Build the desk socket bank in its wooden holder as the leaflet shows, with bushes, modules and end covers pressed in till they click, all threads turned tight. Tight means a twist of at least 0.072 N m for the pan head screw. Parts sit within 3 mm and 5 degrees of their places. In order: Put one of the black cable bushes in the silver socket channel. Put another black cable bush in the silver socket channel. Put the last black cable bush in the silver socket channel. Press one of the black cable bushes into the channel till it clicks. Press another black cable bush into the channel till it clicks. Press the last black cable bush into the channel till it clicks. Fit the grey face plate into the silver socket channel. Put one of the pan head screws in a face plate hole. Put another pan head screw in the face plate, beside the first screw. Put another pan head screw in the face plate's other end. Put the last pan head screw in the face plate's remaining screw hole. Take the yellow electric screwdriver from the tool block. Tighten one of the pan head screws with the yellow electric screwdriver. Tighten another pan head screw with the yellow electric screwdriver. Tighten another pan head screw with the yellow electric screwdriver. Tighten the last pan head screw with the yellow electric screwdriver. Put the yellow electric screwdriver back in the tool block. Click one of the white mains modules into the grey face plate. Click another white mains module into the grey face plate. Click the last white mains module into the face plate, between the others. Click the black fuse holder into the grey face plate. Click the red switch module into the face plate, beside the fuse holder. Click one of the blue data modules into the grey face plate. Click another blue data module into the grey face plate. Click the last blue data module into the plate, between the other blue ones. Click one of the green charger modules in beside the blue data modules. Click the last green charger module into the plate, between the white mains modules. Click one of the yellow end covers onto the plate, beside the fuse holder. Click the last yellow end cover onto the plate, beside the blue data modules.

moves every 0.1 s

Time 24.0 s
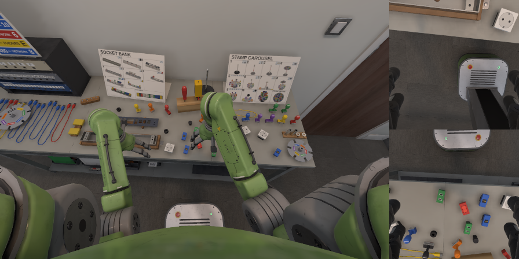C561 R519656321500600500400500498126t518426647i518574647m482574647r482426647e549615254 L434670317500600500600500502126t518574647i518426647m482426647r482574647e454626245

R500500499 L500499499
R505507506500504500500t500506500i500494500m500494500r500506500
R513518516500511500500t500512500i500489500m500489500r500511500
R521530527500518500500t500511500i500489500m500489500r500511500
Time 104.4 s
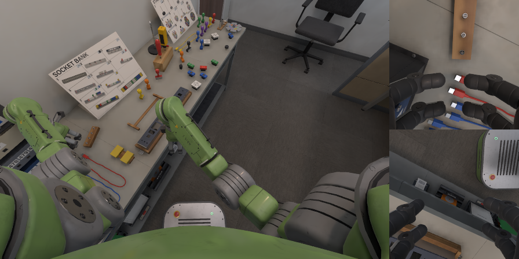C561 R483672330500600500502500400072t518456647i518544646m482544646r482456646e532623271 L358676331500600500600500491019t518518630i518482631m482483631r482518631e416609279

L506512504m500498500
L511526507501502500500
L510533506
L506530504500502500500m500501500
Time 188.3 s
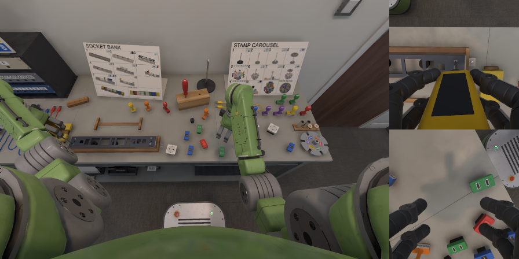C561 R541669343500600500448500415064t518460647i518540646m482540646r482460646e550625268 L350657335501600500400501501033t519525645i518476646m482478645r482528645e407604285

L501505498500501500500i503552461m504548468r505461484
Li503552461m504548468r505461484
Li503552461m504548468r505461484
L501506498i504552461m504548468r505461484
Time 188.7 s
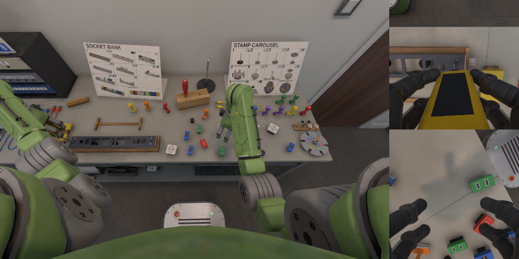C561 R541669343500600500448500415064t518460647i518540646m482540646r482460646e550625268 L350657335501600500400501502033t519525645i518476646m482478645r482528645e407604285

Li504552461m504548468r505461484
Lt498461480i504552460m504548467r505461484
L500499500500500500500i504552461m504548468r505461484
Li504552461m504548468r505461484
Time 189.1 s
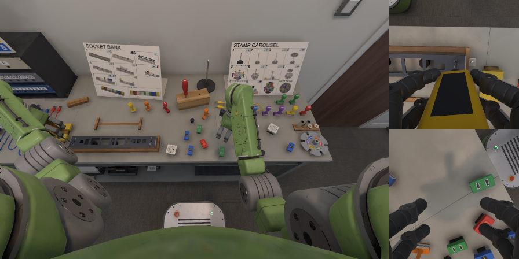C561 R541669343500600500448500415064t518460647i518540646m482540646r482460646e550625268 L350657335502600500400502500033t519525645i518476646m482479645r482528645e407604285

Li504552461m504547468r505461484
Li504553460m504548467r505461484
Li504553460m504548467r505461484
L500499499500500500500i504552460m504548467r505461484
L501499499500493500500i504552460m504548467r505461484
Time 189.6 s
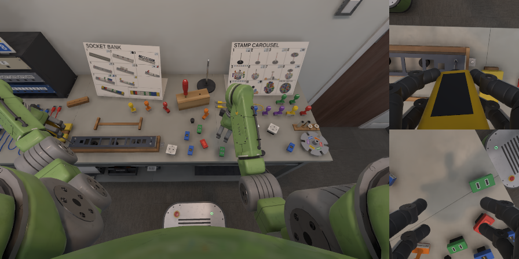C561 R541669342500600500448500415064t518460647i518540646m482540646r482460646e550625268 L350657335502600500400502499033t518525645i518476646m482478645r482529645e407604285

L501499499500487501500i504552460m504548467r505461484
L501498499500490501500i504552461m504548468r505461484
L501495499i504552460m504548467r505461484
L501491499i504552460m504548467r505461484
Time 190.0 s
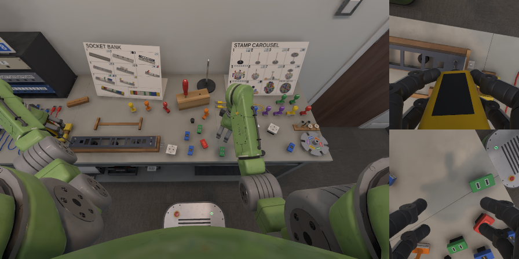C561 R541669342500600500448500415064t518460647i518540646m482540646r482460646e550625268 L350656335502600499401502486034t518525646i518476646m482478645r482529645e407603285

L501488499i504552460m504548467r505461484
L501491499i504552461m504548468r505461484
Li504552461m504548468r505461484
Li504552460m504548467r505461484
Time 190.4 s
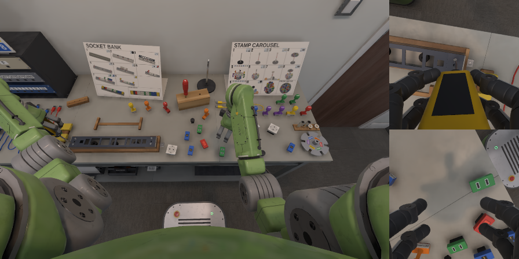C561 R542669342500600500448500415064t518460647i518540646m482540646r482460646e550625268 L350654335501600500401501486034t518525646i518476646m482478645r482529645e407602285

Li504552460m504548467r505461484
L502494498501500500500i504552460m504548467r505461484
L503480497i504552460m504548467r505461484
L509468494500502500500i504552460m504548467r505461484
L524470484500505500500i504552460m504548467r505461484
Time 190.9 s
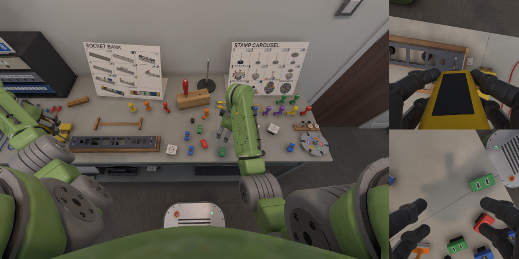C561 R542669342500600500448500415064t518460647i518540646m482540646r482460646e551625267 L352647334501600500401501487034t518525646i518476646m482478645r482529645e409600284

L538483474500508500500i504552460m504548467r505461484
L539493473500508499500i504552460m504548467r505461484
Re500501501 L531498479500506499500i503552460m504548467r505461484e524500481
L517500488i503552460m504548467r505461484
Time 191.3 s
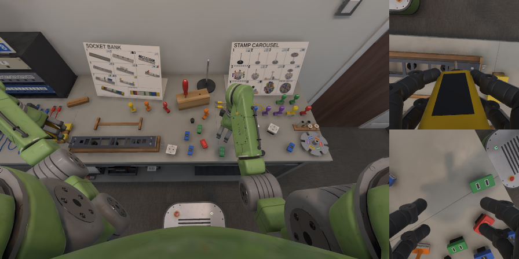C561 R541670342500600500448500415064t518460647i518540646m482540646r482460646e550626268 L365644325501600501400501497034t518525646i518476646m482478645r482529645e420603275

Li503552460m504548467r505461484
L501500500499501499500i503552460m504548467r505461484
Li503552460m504548467r505461484
Li503552460m504548467r505461484 B500499500
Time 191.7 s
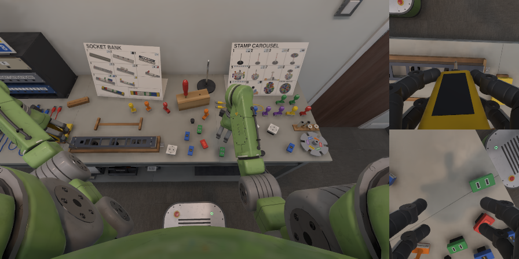C561 R541670342500600500448500415064t518460647i518540646m482540646r482460646e551626268 L367645324501600500400502498034t518525646i518476646m482478645r482529645e421602274

Li503552460m504548467r505461484 B501494500
Li503552460m504548467r505461484 B504484500
L503497499500500500500i503552460m504548467r505461484 B506472500
Li503552460m504548467r505461484 B508461499
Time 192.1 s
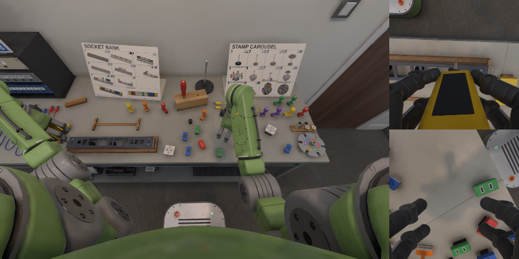C561 R543670343501600500448501415064t518460647i518540646m482540646r482460646e553626269 L368645324502600501400502498034t518525646i518476646m482478645r482529645e424602275

Li503552460m504548467r505461484 B510451499
Li503552460m504548467r505461484 B512443499
Li503552460m504548467r505461484 B513438499
Li503552460m504548467r505461484 B514435499
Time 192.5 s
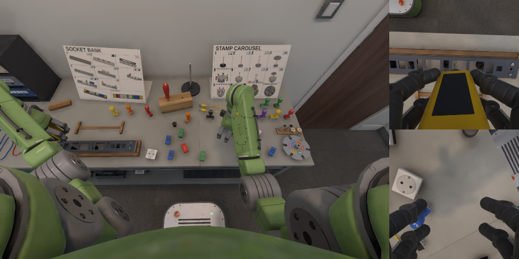C561 R542670342500600500448500415064t518460647i518540646m482540646r482460646e551626268 L367644324502600500400502498034t518525646i518476646m482478645r482529645e421602274

Li503552460m504548467r505461484 B514433499
Li503552460m504548467r505461484 B514433499
Li503552460m504548467r505461484 B514435499
Li503552460m504548467r505461484 B513440499
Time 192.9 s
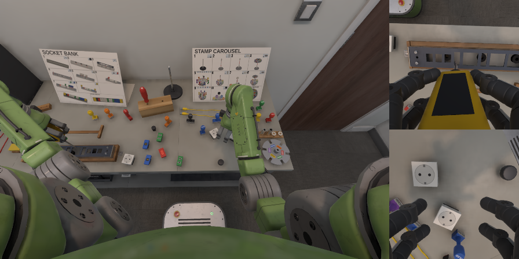C561 R541670342500600500448500415064t518460647i518540646m482540646r482460646e550626268 L366644324502600500400502498034t518525646i518476646m482478645r482529645e421602274

Li503552460m504548467r505461484 B512445499
Li503552460m504548467r505461484 B510454499
Li503552460m504548467r505461484 B508463499
Li503552460m504548467r505461484 B505474500
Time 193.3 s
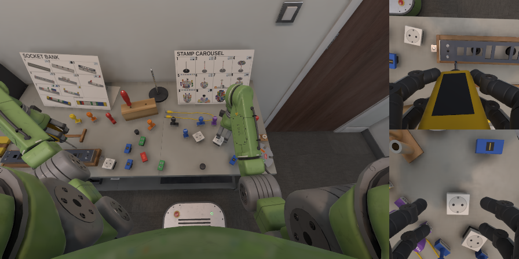C561 R541670342499600500448500415064t518460647i518540646m482540646r482460646e548626267 L366644324501600500400501498034t518525646i518476646m482478645r482529645e419602273

Li503552460m504548467r505461484 B503485500
Li503552460m504548467r505461484
Li503552460m504548467r505461484
Li503552460m504548467r505461484
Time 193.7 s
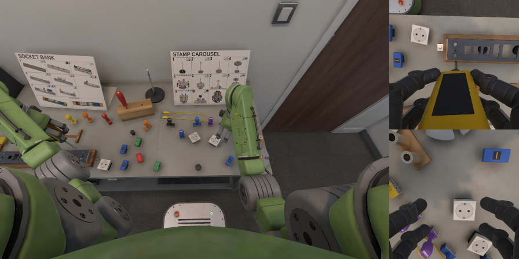C561 R541670342500600500448500415064t518460647i518540646m482540646r482460646e550626268 L366644324502600500400502498034t518525646i518476646m482478645r482529645e420602274

Li503552460m504548467r505461484
Li503552460m504548467r505461484
Li503552460m504548467r505461484
Li503552460m504548467r505461484
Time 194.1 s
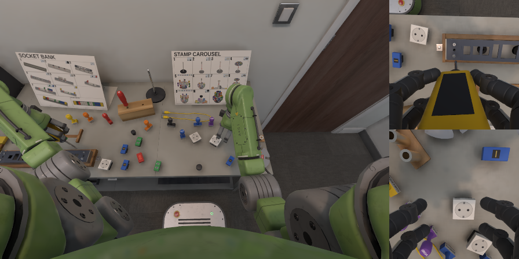C561 R542670342500600500448500415064t518460647i518540646m482540646r482460646e550626268 L367645324502600500400502498034t518525646i518476646m482478645r482529645e421602274

Li503552460m504548467r505461484
Li503552460m504548467r505461484
Li503552460m504548467r505461484
L501499499i503552460m504548467r504461484
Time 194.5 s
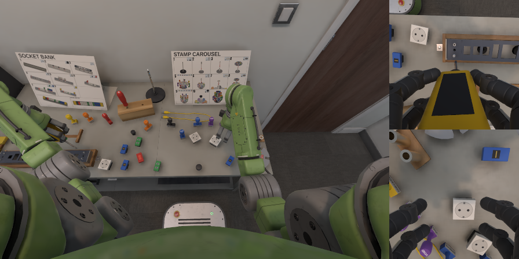C561 R541670342500600500448500415064t518460647i518540646m482540646r482460646e550626268 L367645324502600500400502498034t518525646i518476646m482478645r482529645e421602274

L502506498i503552460m504548467r504461484
L503515498i503552460m504548467r504461484
L503513498i503552460m503548467r504461484
L501504498i503552460m503548467r504461484
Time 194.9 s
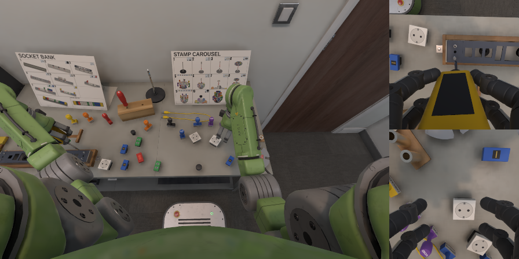C561 R541670342500600500448500415064t518460647i518540646m482540646r482460646e550626268 L367650324502600500400502498034t518525646i518476646m482478645r482529645e421605273

Li503552460m503548467r504461484
Li503552460m503548467r504461484
L502498499i503552460m503548467r504461484
L503503499499500500500i503552460m503548467r504461484
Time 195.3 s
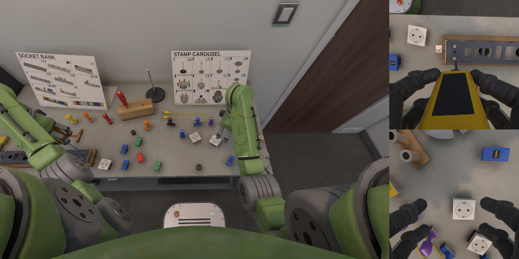C561 R541670342500600500448500415064t518460647i518540646m482540646r482460646e550626268 L367650324502600500400502498034t518525646i518476646m482478645r482529645e422605273

L504509499i503552460m503548467r504461484
L504511499i503552460m503548467r504461484
L503509499i503552460m503548467r504461484
L501504498i503552460m503548467r504461484
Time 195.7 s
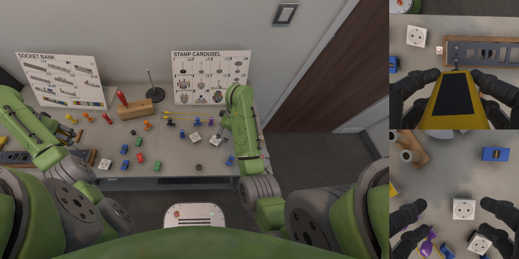C561 R541670342500600500448500415064t518460647i518540646m482540646r482460646e550626268 L368654324502600499400502498034t518525646i518476646m482478645r482529645e422608273

L501501498i503552460m503548467r504461484
Li503552460m503548467r504461484
Li503552460m503548467r504461484
Li503552460m503548467r504461484
Li503552460m503548467r504461484
L501499499i503552460m503548467r504461484
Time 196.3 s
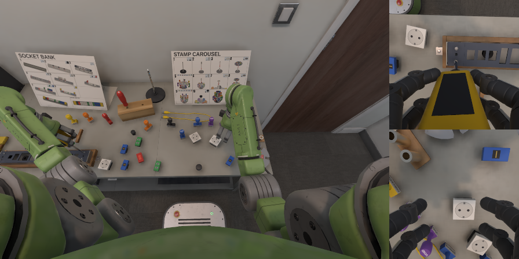C561 R541670342500600500448500415064t518460647i518540646m482540646r482460646e550626268 L368655323502600499400502498034t518525646i518476646m482478645r482529645e422608273

L501502499i503552460m503548467r504461484
L501504499i503552460m503548467r504461484
L501505499i503552460m503548467r504461484
L502506499i503552460m503548468r504461485
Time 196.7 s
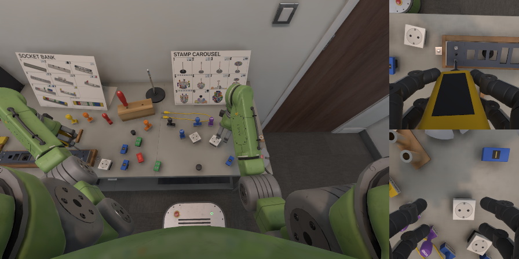C561 R541670342500600500448500415064t518460647i518540646m482540646r482460646e550626268 L367656324502600500400502498034t518525646i518476645m482478645r482528645e422609273

Li503552460m503548468r504461485
L501506499i503552461m503548468r504461485
Li503552460m503548467r504461484
Li503552460m503548467r504461484
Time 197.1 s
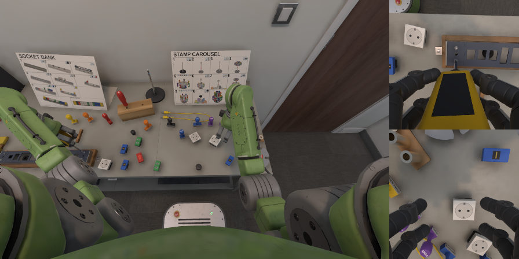C561 R541670343500600500448500415064t518460647i518540646m482540646r482460646e550626268 L367656324502600500400502498034t518525646i518476645m482478645r482528645e422609274

L501506498i503552461m503548468r504461485
Li503552461m503548468r504461485
Li503552460m503548468r504461484
L501505498500501500500t500461480i503552460m503548468r504461484
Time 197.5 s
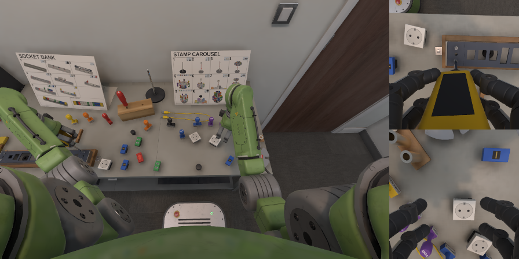C561 R541670343500600500448500415064t518460647i518540646m482540646r482460646e550626268 L367657324502600500400502498034t518525646i518476645m482478645r482529645e422609273

Li503552461m503548468r504461485
L501506498t499461480i503552460m503548468r504461485
Li503552460m503548468r504461484
Li503552460m503548468r504461484
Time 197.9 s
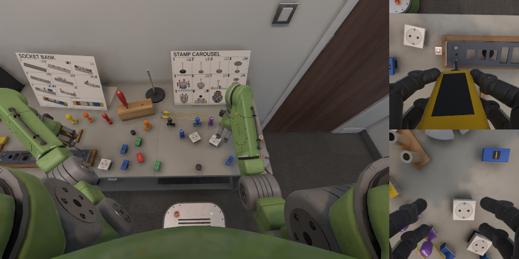C561 R541670343500600500448500415064t518460647i518540646m482540646r482460646e550626268 L367657324501600500400501499034t518525646i518476645m482478645r482528645e422610273

Li503552460m503548468r504461484
Li503552460m503548468r504461485
L500506499i503552460m503548468r504461485
Li503552460m503548468r504461484
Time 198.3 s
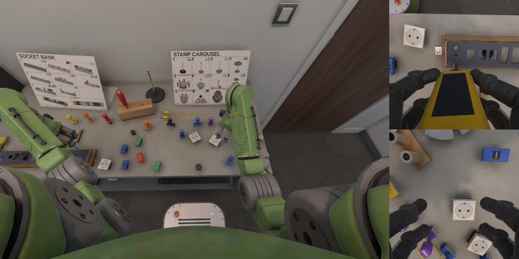C561 R541670343500600500448500415064t518460647i518540646m482540646r482460646e550626268 L367657324502600500400502499034t518525646i518476645m482478645r482528645e422610273

L501506498i503552461m503548468r504461485
Li503552460m503548468r504461485
Li503552460m503548468r504461485
Li503552460m503548468r504461484
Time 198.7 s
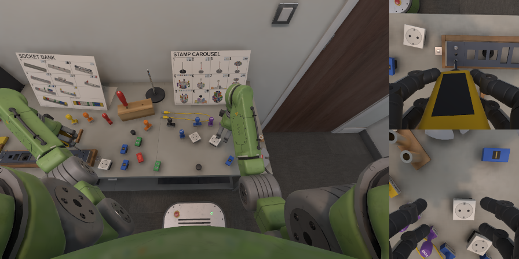C561 R541670343500600500448500415064t518460647i518540646m482540646r482460646e550626268 L367657324501600500400501499034t518525646i518476645m482478645r482528645e422610273

Li503552460m503548468r504461484
L501506498i503552460m503548468r504461484
Li503552460m503548468r504461485
L501506498499501500500i503552460m503548468r504461485
